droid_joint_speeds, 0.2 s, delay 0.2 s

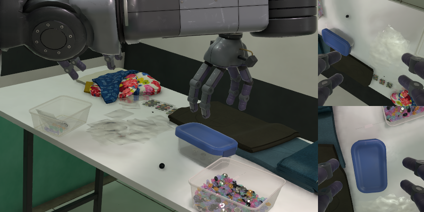R joints 22 99 -33 87 -80 80 48, 497 -607 165, -1 1 -100, -56 83 1, 108, tips 22 -64 176, 22 64 176, -22 64 176, -22 -64 176. L joints 93 11 -95 96 91 -52 -34, 581 -288 222, 8 -55 -83, 51 74 -44, 103, tips 22 61 176, 22 -61 176, -22 -61 176, -22 61 176. Torso joints 541. Camera -743 -306 626, 93 -11 -36, -8 -99 10

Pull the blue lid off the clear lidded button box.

[-0.04, -0.07, -0.05, -0.04, -0.05, -0.11, -0.10, 0.29, 0.000, 0.000, 0.000, 0.000, 0.000, 0.000, 0.000, 0.000, 0.000, 0.000, 0.000, 0.000, -0.13, -0.07, -0.14, -0.08, -0.16, 0.38, -1.37, 0.32, 0.000, 0.000, 0.000, 0.000, 0.000, 0.000, 0.000, 0.000, 0.000, 0.000, 0.000, 0.000, 0.004]
